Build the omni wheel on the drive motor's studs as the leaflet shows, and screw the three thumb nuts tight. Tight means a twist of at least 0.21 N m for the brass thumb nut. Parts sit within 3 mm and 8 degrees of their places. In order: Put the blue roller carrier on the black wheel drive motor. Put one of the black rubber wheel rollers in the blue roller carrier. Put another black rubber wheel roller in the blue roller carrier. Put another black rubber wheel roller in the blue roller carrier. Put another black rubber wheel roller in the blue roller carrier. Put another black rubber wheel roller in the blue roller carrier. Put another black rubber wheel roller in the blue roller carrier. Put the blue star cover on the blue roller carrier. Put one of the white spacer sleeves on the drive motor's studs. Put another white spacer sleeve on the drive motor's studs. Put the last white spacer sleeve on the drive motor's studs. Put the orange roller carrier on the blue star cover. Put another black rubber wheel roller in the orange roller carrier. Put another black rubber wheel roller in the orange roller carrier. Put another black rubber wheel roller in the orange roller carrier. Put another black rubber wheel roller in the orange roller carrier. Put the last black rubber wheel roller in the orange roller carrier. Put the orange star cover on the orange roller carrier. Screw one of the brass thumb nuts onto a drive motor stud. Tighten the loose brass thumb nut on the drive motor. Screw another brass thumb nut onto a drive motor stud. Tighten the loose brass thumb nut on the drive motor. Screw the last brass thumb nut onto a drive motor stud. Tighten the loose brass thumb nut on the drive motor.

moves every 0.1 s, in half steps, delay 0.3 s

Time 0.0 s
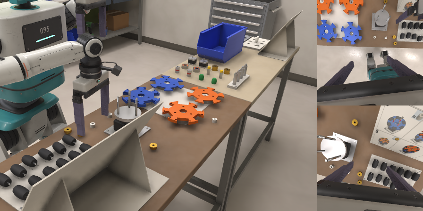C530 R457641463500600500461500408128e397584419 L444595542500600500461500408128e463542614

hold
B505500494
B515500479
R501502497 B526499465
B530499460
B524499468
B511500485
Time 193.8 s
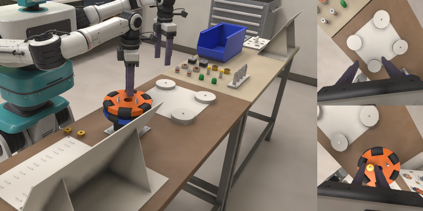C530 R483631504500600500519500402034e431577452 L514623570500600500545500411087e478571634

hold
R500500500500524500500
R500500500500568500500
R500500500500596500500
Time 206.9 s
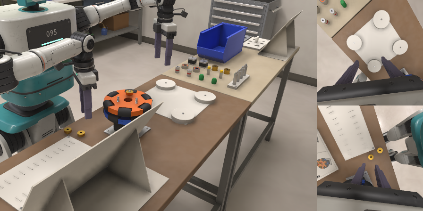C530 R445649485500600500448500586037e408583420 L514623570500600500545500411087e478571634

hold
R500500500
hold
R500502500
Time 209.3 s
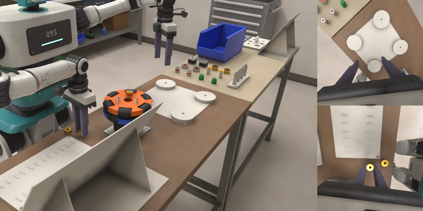C530 R442663483500600500422500563026e405591418 L514623570500600500545500411087e478571634

R537402506500448500500
R535408505500450500500
R534420503500452500500
R543446503498440501500
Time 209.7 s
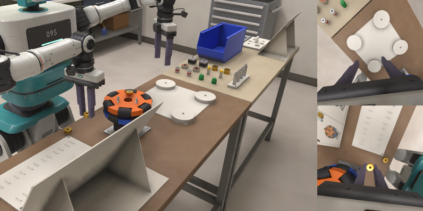C530 R448643484501600500406500534026e408581420 L514623570500600500545500411087e478571634

R553470507498424501500
R560480509500412500500
R565484509501406497500
R567488508499404498500e528478540
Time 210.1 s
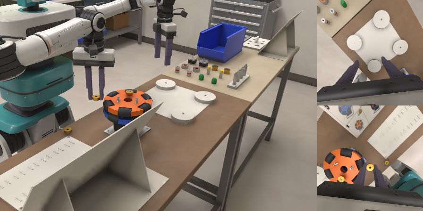C530 R457628485500600500401500490026e412574425 L514623570500600500545500411087e478571634

R567492508499404498500e527472543
R569492509501404497500e526490541
R567494508501404497500
R564496507499408498500
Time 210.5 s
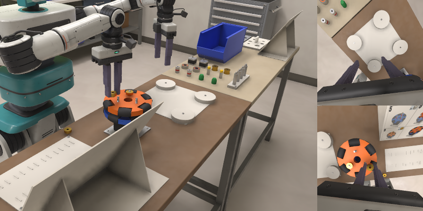C530 R472625487499600500432499427026e420572434 L514623570500600500545500411087e478571634

R560498507498416496500
R540508507499442498500
R520518502499468498500
R508514499
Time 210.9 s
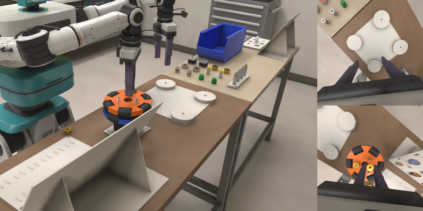C530 R486624489499600500497500400026e426571444 L514623570500600500545500411087e478571634

hold
R500500500
hold
hold
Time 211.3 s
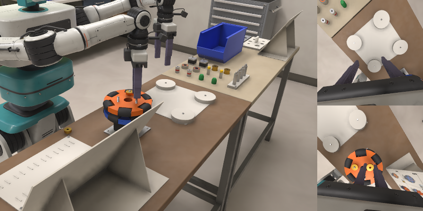C530 R490626490500600500518500402026e429573449 L514623570500600500545500411087e478571634

hold
R501502502
R501506502
R500510500
R499514498
R500516500
R501518502
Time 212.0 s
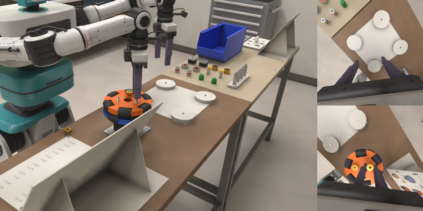C530 R491627490500600500518500402026e429573449 L514623570500600500545500411087e478571634

R500514500
R500508500
hold
hold
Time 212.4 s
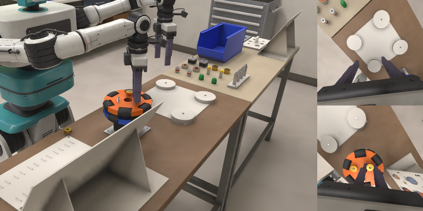C530 R490630490500600500518500402026e429575448 L514623570500600500545500411087e478571634

R501502502502544499500
R501502502500590500500
R501502502500604500500
R501502502500606500500
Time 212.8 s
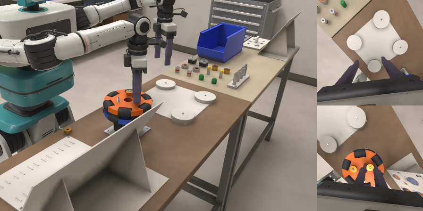C530 R490631490500600500518500402026e429575448 L514623570500600500545500411087e478571634

R501502502500606500500
R500502500500606500500
R500502500500606500500
R500502500500606500500
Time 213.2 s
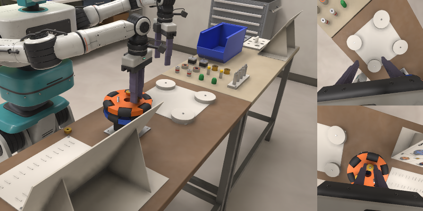C530 R490631490500600500447500415026e429575448 L514623570500600500545500411087e478571634

R500502500500606500500
R500502500500606500500
R500502500500606500500
R500502500500604500500
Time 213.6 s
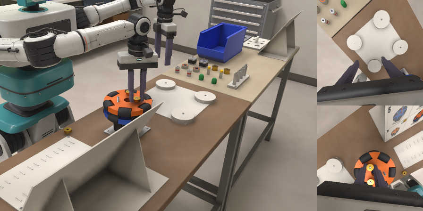C530 R491631490500600500402500481026e429574448 L514623570500600500545500411087e478571634

R500502500500604500500
R500502500500606500500
R498502501500606500500
R498502501500606500500
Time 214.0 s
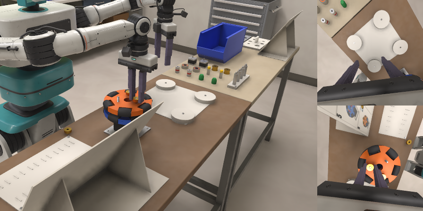C530 R491631490500600500419500558026e429573448 L514623570500600500545500411087e478571634

R498502501500606500500
R498502501500604500500
R498502501500604500500
R498502501500606500500
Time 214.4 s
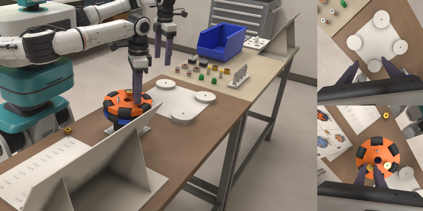C530 R491631490500600500487500599026e428571448 L514623570500600500545500411087e478571634

R499502503500606500500
R499502503501606502500
R499502503501606502500e498486505
R499502503500604500500
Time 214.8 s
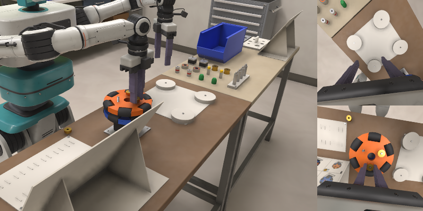C530 R491631490500600500563500577026e428570448 L514623570500600500545500411087e478571634

R499502503500604500500
R499502503500598500500
R501502502500560500500
R501502502500520500500
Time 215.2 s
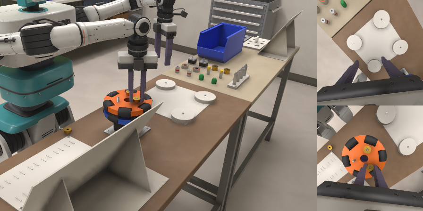C530 R491631489500600500600500507026e427567449 L514623570500600500545500411087e478571634

hold
hold
R501502502500498500510
R501502502500498500508
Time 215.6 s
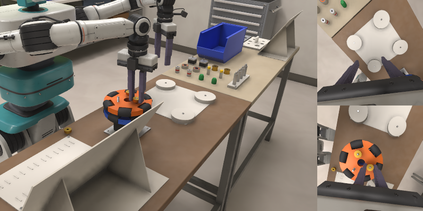C530 R491631490500600500592500461026e427566449 L514623570500600500545500411087e478571634

hold
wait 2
R500500500500500500500
R500500500500492500500
R500500500500456500500
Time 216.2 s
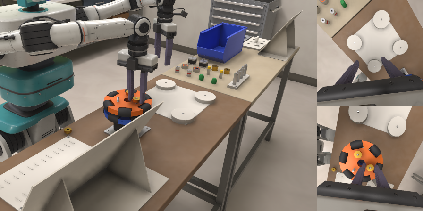C530 R491631490500600500592500461034e427566449 L514623570500600500545500411087e478571634

R500500500500416500500
R500500500500398500500
R502500499500396500500
R500498500500396500500
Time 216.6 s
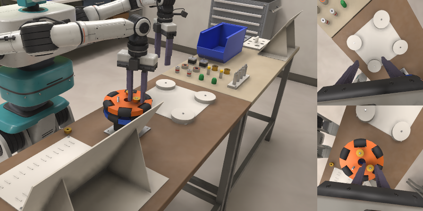C530 R491632490500600500599500484034e427566449 L514623570500600500545500411087e478571634

R500500500500396500500
R500500500500396500500
R500500500500396500500
R500500500500396500500
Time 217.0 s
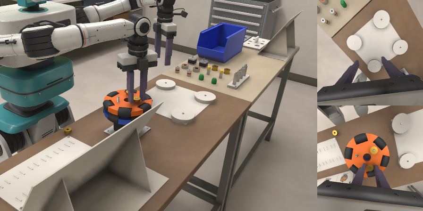C530 R491631490500600500580500560034e428569449 L514623570500600500545500411087e478571634

R500500500500396500500
R500500500500396500500
R500500500500396500500
R500498500500396500500
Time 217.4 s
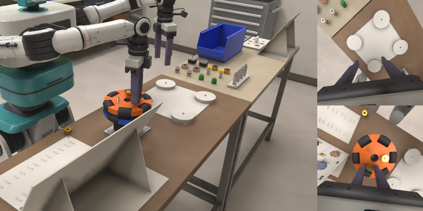C530 R491631490500600500512500599034e428571449 L514623570500600500545500411087e478571634

R500500500500396500500
R500500500500396500500
R500500500500396500500
R500500500500396500500
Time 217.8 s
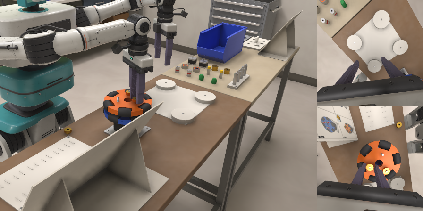C530 R491631490500600500437500578034e429572448 L514623570500600500545500411087e478571634

R500500500500396500500
R500500500500396500500
R500500500501396502500
R500500500501396502500
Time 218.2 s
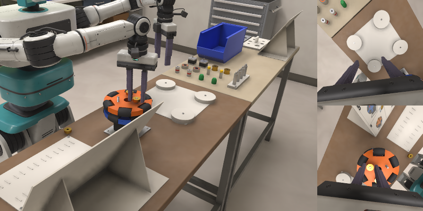C530 R491631490500600500400500508034e429574448 L514623570500600500545500411087e478571634

R500500500500396500500
R500500500499396498500
R500500500500396500500
R500500500500396500500
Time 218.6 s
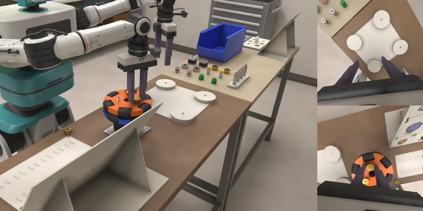C530 R491631490500600500425500434034e429575448 L514623570500600500545500411087e478571634

R500498500500404500500
R499498498500440500500
R500500500
hold
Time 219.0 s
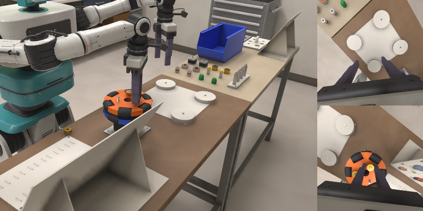C530 R491631490500600500495500400034e429576448 L514623570500600500545500411087e478571634

R500500500500500500480
R500500500
hold
hold
hold
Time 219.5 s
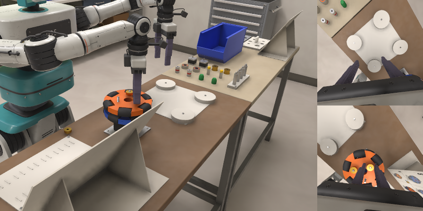C530 R491631490500600501512501401034e429576448 L514623570500600500545500411087e478571634

hold
R501500502500508500500
R501500502500546500500
R501500502500586500500
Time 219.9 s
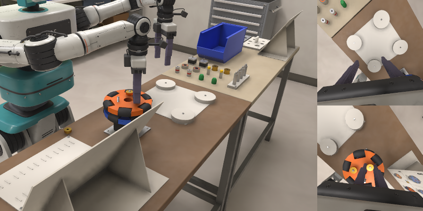C530 R491631490500600500512500401026e429576448 L514623570500600500545500411087e478571634

R500500500500602500500
R500500500500604500500
R500500500500606500500
R501500502500606500500
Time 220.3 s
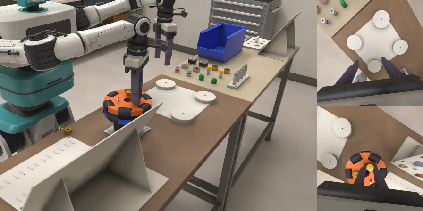C530 R491631490500600500468500405026e429576448 L514623570500600500545500411087e478571634

R501500502500606500500
R501500502500606500500
R500500500500604500500
R500500500500604500500
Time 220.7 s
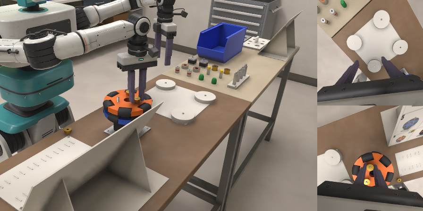C530 R491631490500600500409500458026e429575448 L514623570500600500545500411087e478571634

R500500500501606502500
R501500502501606502500
R501500502500606500500
R500500500500606500500
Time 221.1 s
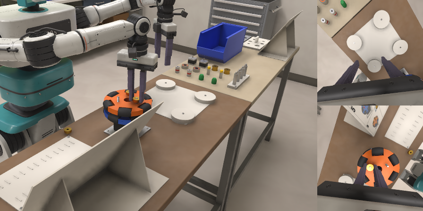C530 R491631490500600500407500537026e429574448 L514623570500600500545500411087e478571634

R500500500500606500500e498488501
R500500500500606500500
R501500502500604500500
R501500502500604500500
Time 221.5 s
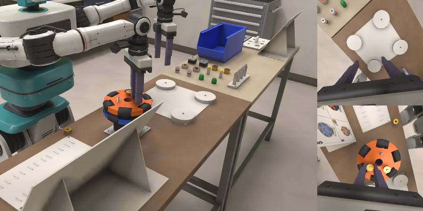C530 R491631490500600500464500593026e429572448 L514623570500600500545500411087e478571634

R501500502500606500500
R500500500500606500500
R500500500500606500500
R501500502500606500500
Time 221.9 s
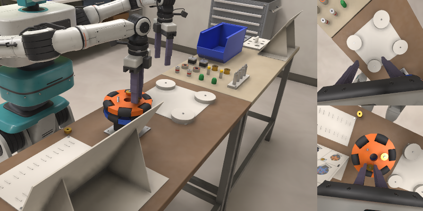C530 R491631490500600500543500591026e428570449 L514623570500600500545500411087e478571634

R501500502500606500500
R501500502500604500500
R501500502500604500500
R501500502500598500500
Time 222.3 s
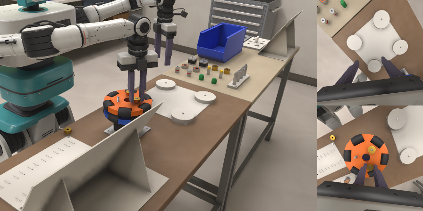C530 R491631490500600500595500531026e428569449 L514623570500600500545500411087e478571634

R501500502500562500500
hold
hold
hold
